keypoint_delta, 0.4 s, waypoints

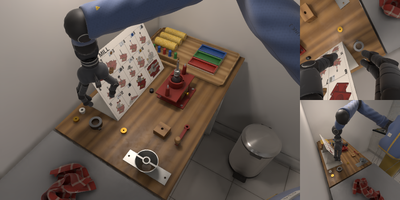R -200 707 600, 2 100 -1, -94 2 -35, 67, tips 0 -47 177, 15 42 178, -15 43 178. Base. Camera 873, 0 77 64, 100 0 0

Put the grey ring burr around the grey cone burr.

R461576477496501485496499520t500504500i500500500m500501500 B500500500
